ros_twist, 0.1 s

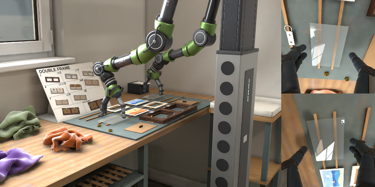R 544 -280 51, 0 0 -100, -100 1 0, 111, tips 0 -65 145, 12 64 147, -12 64 147. L 406 291 50, 0 0 -100, -100 1 0, 112, tips 0 65 145, 12 -64 147, -12 -64 147. Base. Camera -673 1575 508, 57 -80 -21, -82 -58 0

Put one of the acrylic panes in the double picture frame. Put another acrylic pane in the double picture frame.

right_twist: {linear: {x: 0.002, y: -0.002, z: -0.060}, angular: {x: 0.00, y: 0.00, z: 0.00}}
right_gripper: {position: 0.103}
right_thumb: {thumb_x: 0.000, thumb_y: 0.031, thumb_z: 0.000}
right_index: {index_x: 0.000, index_y: -0.025, index_z: 0.000}
right_middle: {middle_x: 0.000, middle_y: -0.025, middle_z: 0.000}
left_twist: {linear: {x: 0.002, y: 0.001, z: -0.061}, angular: {x: 0.00, y: 0.00, z: 0.00}}
left_gripper: {position: 0.104}
left_thumb: {thumb_x: 0.000, thumb_y: -0.025, thumb_z: 0.000}
left_index: {index_x: 0.000, index_y: 0.026, index_z: 0.000}
left_middle: {middle_x: 0.000, middle_y: 0.026, middle_z: 0.000}
cmd_vel: {linear: {x: 0.000, y: 0.000}, angular: {z: 0.00}}
